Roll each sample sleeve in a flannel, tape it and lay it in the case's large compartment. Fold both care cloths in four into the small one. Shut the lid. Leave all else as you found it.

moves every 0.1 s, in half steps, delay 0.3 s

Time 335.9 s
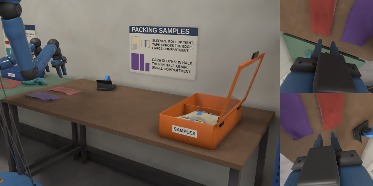C515 R368604738515596523553473580031e343580653 L330604763515596524447528420030e265581703

R508504472500534506500 L522510503492466499500
R508506474500534506500 L520510503494468500500
R506506474500534506500 L520512503494468498500
R506504472502534506503 L522512501494466498503
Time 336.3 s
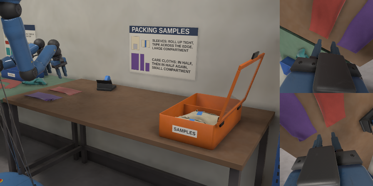C515 R370605732516597519572476565034e342581650 L335607764511597522468524408033e270579705

R506504472502532506500 L522510501494466498500
R506506474499532508500 L522510501494468498500
R506506474499532508500 L522510501492468497500
R508504474500534506503 L522512503492466497503
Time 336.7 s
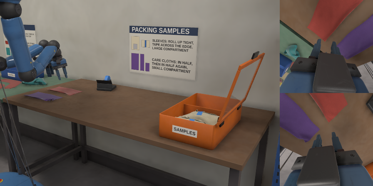C515 R371607726516598515588479543037e342582647 L339609765506598519493520402036e275577708

R506504474500534506500 L522512503494466498500
R506506474500532506500 L522512501494468500500
R506506472502532506500 L522510501494468500500
R506504472502532506500 L522510501494468498500
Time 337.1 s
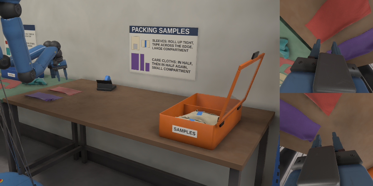C515 R373608720514598512597484520040e342583644 L344612765503599515519514403039e280575711

R506504474499534508500 L522512501494468498500
R506504474499534508504 L522510501492466497504
R506506474500532506500 L522510501492466497500
R506506474500532506505 L524510504494466498505
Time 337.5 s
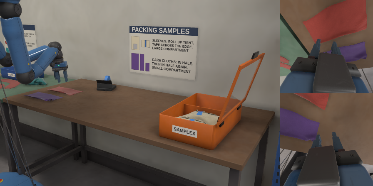C515 R374609714511599509599489495040e342583641 L349615766501599511543510410039e285572714

R506504474500532506500 L524512502494468498500
R506506474502534506507 L522512501494468498500
R506506474502534506500 L522510501494466498500
R506506476500530506500 L520510501494470500500
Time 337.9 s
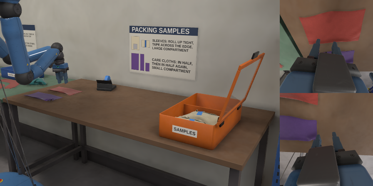C515 R375610709508599506595494469040e341584638 L354618766500600506565505425044e290568717

R503504486500518504500 L514506501496482500500
hold
hold
hold
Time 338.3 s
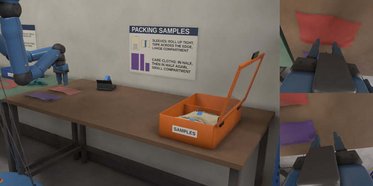C515 R377612703505600505584499446047e340584634 L359620767500600501582501443044e294564720

hold
L502526502500500500503
L506554504
L506560506
L506550504
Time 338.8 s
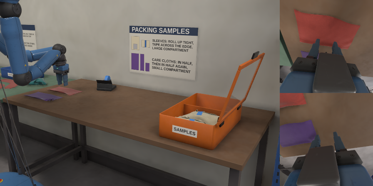C515 R377612703504600505583499444047e340584634 L360621767500600500583500445044e295563720

L504538502
L502532500
L500522500
R500500498 L500514500
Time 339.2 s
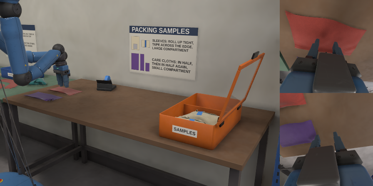C515 R377612703504600505583499444047e340584634 L361633768499600500584501445047e297561722

L500510502
L500508500
L500504500
hold
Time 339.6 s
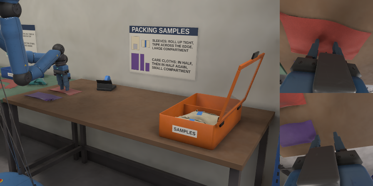C515 R377612703504600505583499444047e340584634 L361638768500600500584500445047e298559723

hold
L500500500500500500495
hold
L500500500500500500493
hold
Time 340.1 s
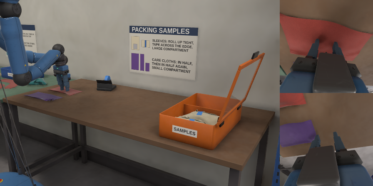C515 R377612703504600505583499444047e340584634 L361639768500600500584500445047e299559723

L500500500500500500495
hold
hold
L500500500500500500492
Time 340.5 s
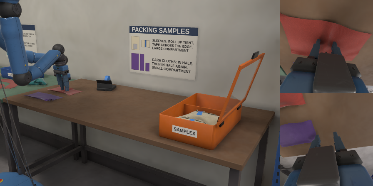C515 R377612703504600505583499444047e340584634 L361639768500600500584500445036e299559723

hold
hold
hold
L498500498500500500495
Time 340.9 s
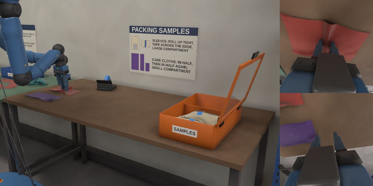C515 R377612703504600505583499444047e340584634 L361639768500600500584500445028e299559723

hold
L500500500
hold
hold
L500500500500500500494
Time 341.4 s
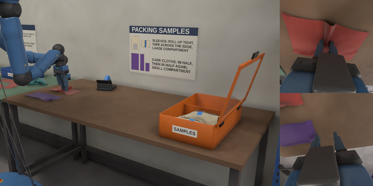C515 R377612703504600505583499444047e340584634 L361639768500600500584500445023e298559723

hold
hold
hold
L500500500500500500494
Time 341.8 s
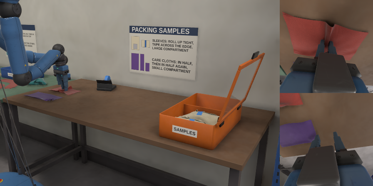C515 R377612703504600505583499444047e340584634 L361639768500600500584500445017e299559723

hold
L500500500500500500495
hold
L500500500500500500495
L500500500500500500495
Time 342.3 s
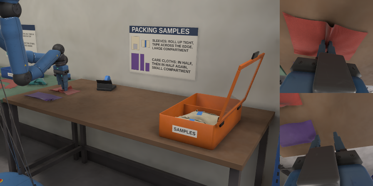C515 R377612703504600505583499444047e340584634 L361639768500600500584500445010e299559723

L500500500500500500495
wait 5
L498486500
L498470500
L500462498
L500460498
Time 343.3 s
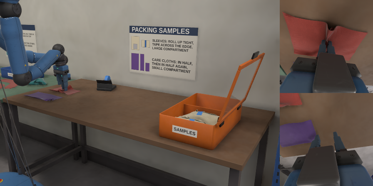C515 R377612703504600505583499444047e340584634 L361639768500600500584500445010e299559724

L500460500
L500460500500500500500
L500460500
L498458498
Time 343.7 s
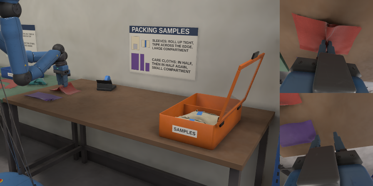C515 R377612703504600505583499444047e340584634 L361630768500600500584500445010e297561722

L498452500
L498448500
L498444502
R496500502 L496446502
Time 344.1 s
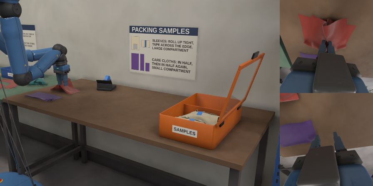C515 R377612703504600505583499444047e340584634 L361621768500600500584500445010e296562721

R477502513 L496452504
R456506523498500502500 L494462506
R446510527 L488474507
R446510529498500502500 L481482511
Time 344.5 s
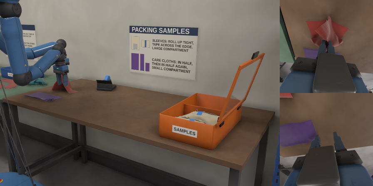C515 R376612703504600505583499444047e340584634 L361609768500600500584500445010e296562722

R446510527 L473486514
R446510527498500502500 L465488520
R446512527 L454490525
R446512529498500502500 L448490529
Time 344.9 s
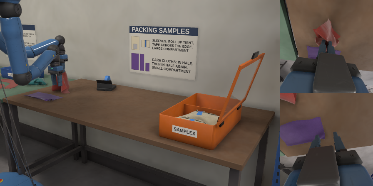C515 R365614709503600504583499444047e339584636 L357604770500600500584500445010e295562723

R446510529 L442492532
R446510529500500502500 L436492536
R448510529500500502500 L429496540
R452510525498500502500 L433498540
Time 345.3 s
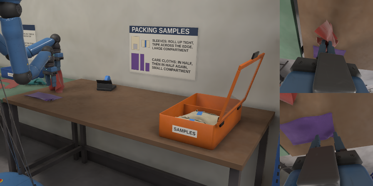C515 R353617715503600502583499444047e339584639 L347601776500600500583500445010e290564724

R469506514 L458498523
R490500505500500502500 L486498505
hold
hold
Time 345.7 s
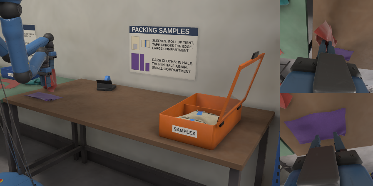C515 R342620721502600500583499444047e337583644 L333601784500600500584500445010e283567727

L502500500
hold
hold
R498498498
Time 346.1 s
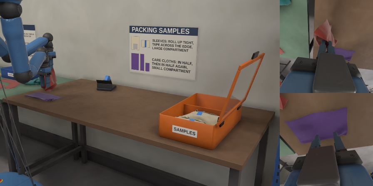C515 R341619721501600501583499444047e337583644 L332600784500600500584500445010e282567727

R500498498
hold
hold
hold
